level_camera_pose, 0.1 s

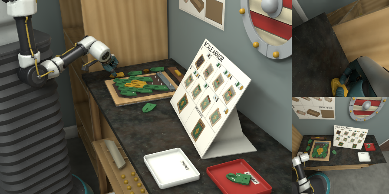R -184 741 1762, 46 86 20, -34 -4 94, 0, tips 17 36 106, 18 57 108, 6 44 74, -10 40 66, -21 39 60. Base. Camera 748, -2 44 90, 100 4 0
R454685690546586520466496594000t500500500i500500500m500500500r500500500l500500500 B500500500

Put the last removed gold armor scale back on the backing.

R454686690546586520465497594000t501503498i501495498m500500497r500500498l500500498
